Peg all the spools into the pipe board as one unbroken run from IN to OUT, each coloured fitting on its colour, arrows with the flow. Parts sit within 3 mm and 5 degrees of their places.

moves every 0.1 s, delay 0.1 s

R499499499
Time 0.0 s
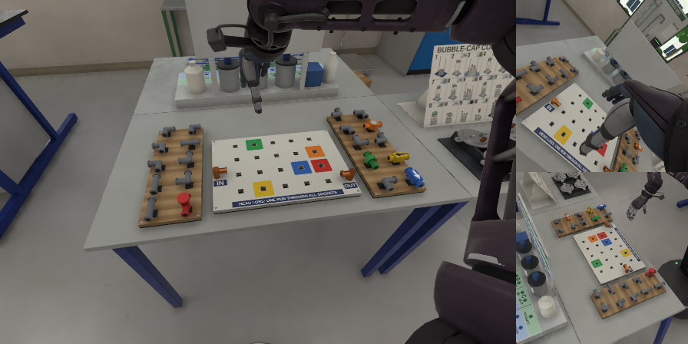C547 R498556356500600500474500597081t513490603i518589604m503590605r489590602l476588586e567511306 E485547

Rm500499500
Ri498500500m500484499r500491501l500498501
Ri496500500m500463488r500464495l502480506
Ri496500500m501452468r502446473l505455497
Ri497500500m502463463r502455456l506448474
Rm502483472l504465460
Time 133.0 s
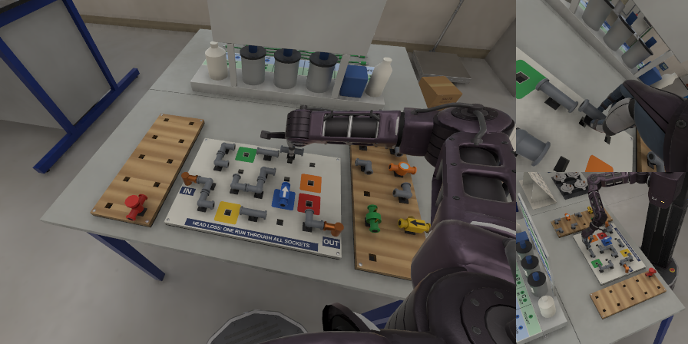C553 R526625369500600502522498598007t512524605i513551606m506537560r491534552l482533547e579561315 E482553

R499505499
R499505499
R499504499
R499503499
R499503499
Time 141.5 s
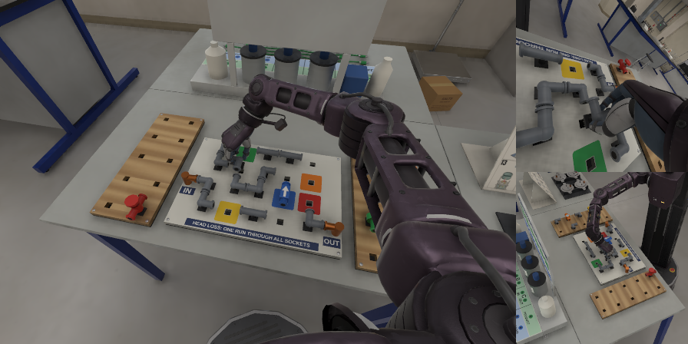C553 R487623358501600501417501444013t513521605i512556605m506537559r492535553l482533548e548566325 E482553

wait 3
R501500500500502501500e502498500
R501502500e502498500
R500504499
R499505499
R499505499
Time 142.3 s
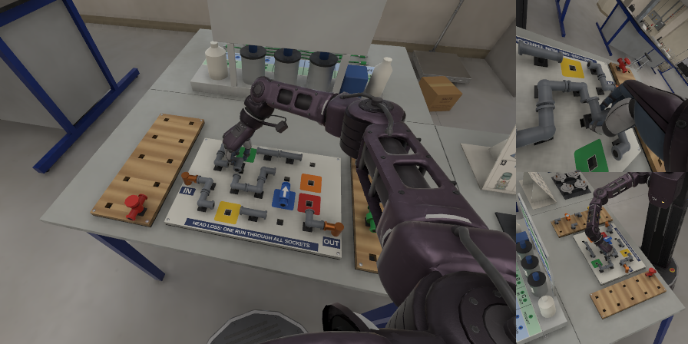C553 R487625358500600501416500446013t513521605i512556605m506537559r492535553l482533548e548566325 E482553

R499505498
R499505498
R499505498
R499503499
R499502499
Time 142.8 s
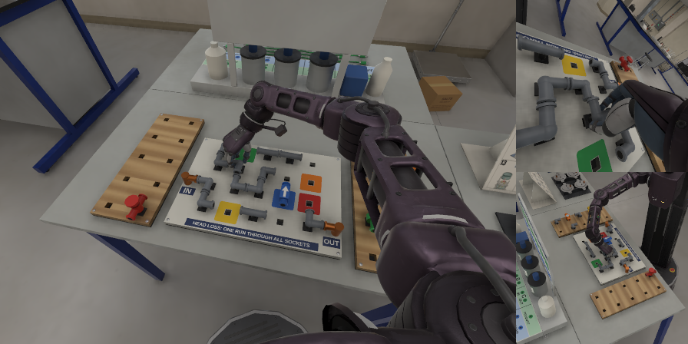C553 R487628358500600501416500446013t513521605i512556605m506537559r492535553l482533548e547567325 E482553

R500502499
R500503499
R500504499
R499504499
R499503499
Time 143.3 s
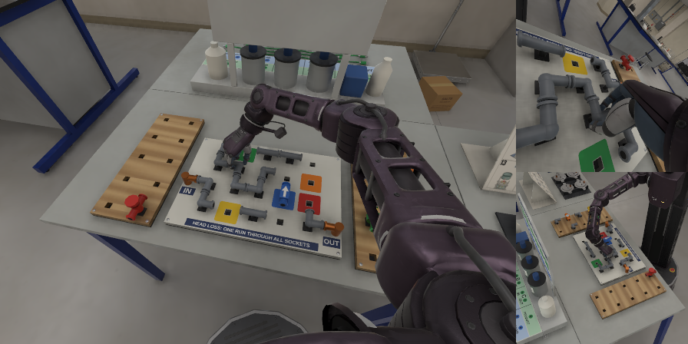C553 R487630358500600501416500446013t513521605i512556605m506537559r492535553l482533548e546569324 E482553

hold
hold
hold
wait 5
Rt501503500i501498500
R500501499t500501500i500499500
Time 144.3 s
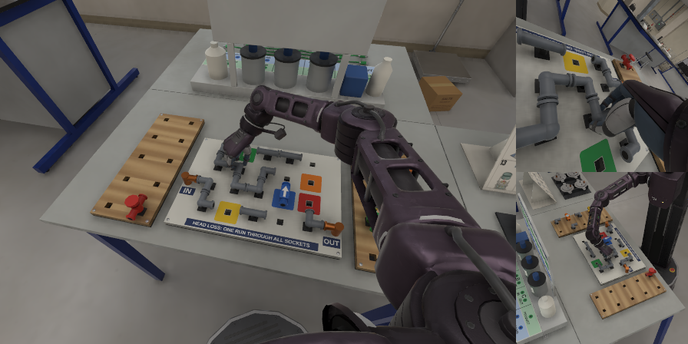C553 R487630358500600501416500446013t513521605i512556605m506537559r492535553l482533548e546569324 E482553

Rt500498500i500502500
R499500499t500496500i500504500
R499495499t500491500i500510500m500500501r500500501
R499490499t500489500i500512500l500500501
R500483499m500500502r500500502
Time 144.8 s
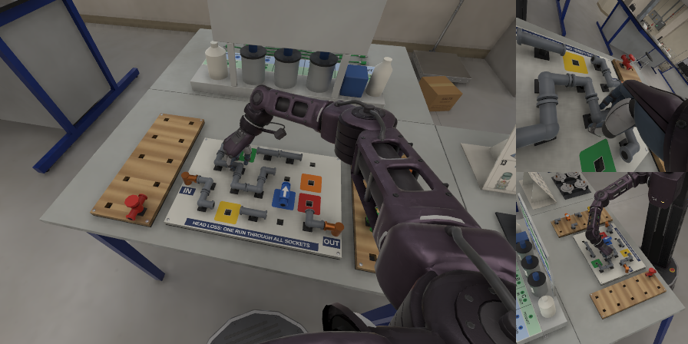C553 R487630358500600501416500446022t513515605i513562606m506537560r492534553l482533548e546569324 E482553

R498478498500501500500t500496499
R490476494500505500500i500501500m499500502l501500501
R479479488500509500500r500499501l501500501
R465486482500512500500
R456495476500513500500l500500501e490493503
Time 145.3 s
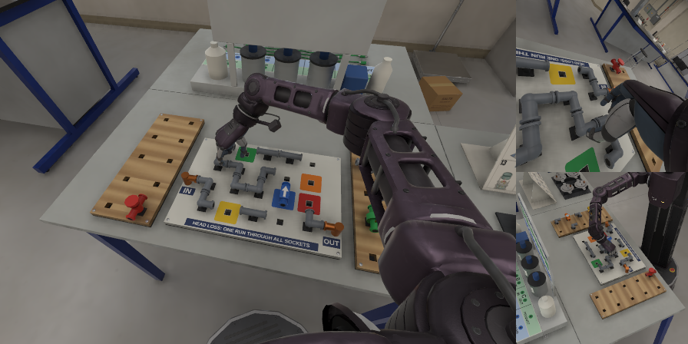C553 R482620355500600501411501453031t513510604i513569606m505537562r492534555l482533549e549564325 E482553

R451499474500514500500
R451499474500515500500
R451499474500515500500
R451500473500515501500
R451500473500515501500e467489501
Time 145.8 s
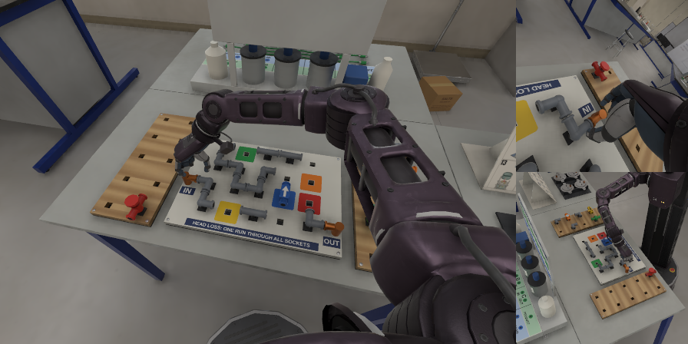C553 R457619342501600501403501477031t513510604i513569606m505537562r492534556l482533550e540561326 E482553

R451499474500515501500e463485499
R451499474500515500500e459486496
R452500474500515500500e458488493
R457500476500515500500e459490492
R464499480500514501500e465492491
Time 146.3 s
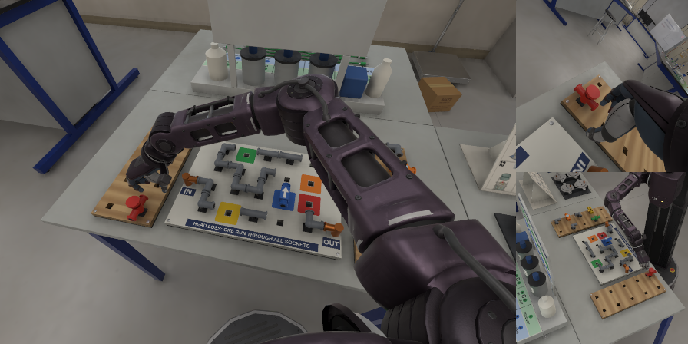C553 R433620329501600500400501503031t513510604i513569606m505537562r492534556l482533550e521556325 E482553

R474500486500513501500e475496492
R484500492500510501500e484497494
R492502495500506500500
hold
hold
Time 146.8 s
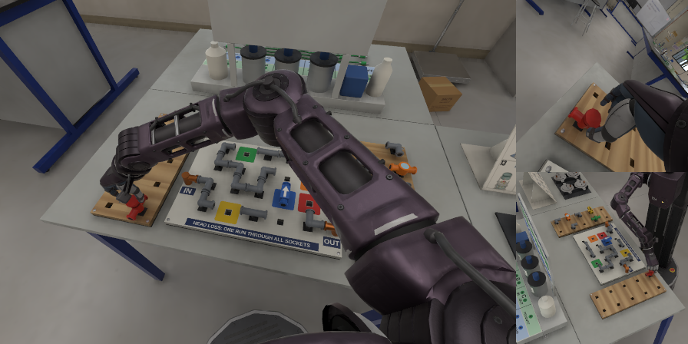C553 R423620324500600500402500520031t513510604i513569606m505537562r492534556l482533550e509553321 E482553

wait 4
R501499499
hold
hold
hold
R500508498t500505500i500495500
